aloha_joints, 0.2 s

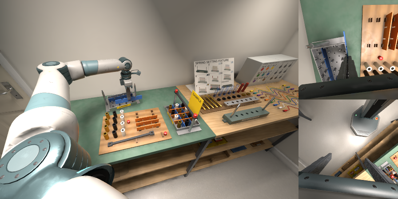R joints 123 56 -95 124 -62 98 -111, 443 -275 330, 0 0 -100, 0 100 0, 128. L joints 95 73 -101 92 -89 86 -14, 548 566 93, -3 1 -100, -53 -84 1, 3. Torso joints 725. Base. Head 37 39. Camera 123 53 601, 62 47 -63, 60 -80 0
[1.656, 1.279, -1.755, 1.610, -1.550, 1.493, -0.236, 0.02, 2.150, 0.973, -1.652, 2.160, -1.078, 1.717, -1.931, 1.00, 0.725, 0.000, 0.000, 0.000, 0.644, 0.679]

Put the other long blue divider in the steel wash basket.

[1.636, 1.320, -1.748, 1.497, -1.564, 1.491, -0.360, 0.00, 2.149, 0.972, -1.653, 2.159, -1.079, 1.717, -1.932, 1.00, 0.725, 0.000, 0.000, 0.000, 0.644, 0.679]
